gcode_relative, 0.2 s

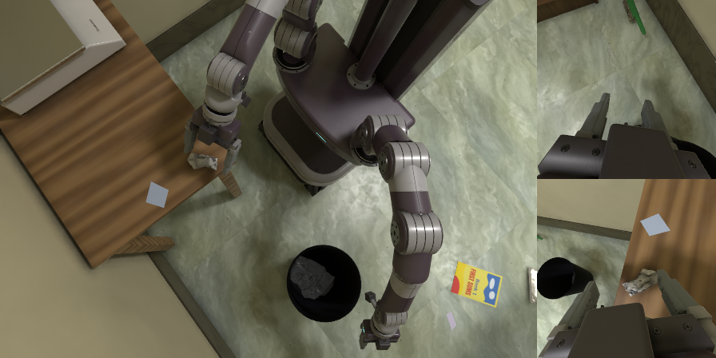R 471 -17 698, 54 23 -81, 39 -92 0, 94. L 416 656 366, 34 44 -83, 79 -61 0, 52. Camera 481 224 1477, -11 -14 -98, -79 61 0

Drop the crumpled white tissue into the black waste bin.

T1 G91 G1 X2.0 Y-12.6 Z-7.8 A-0.4 B0.6 C-1.6 S94.0
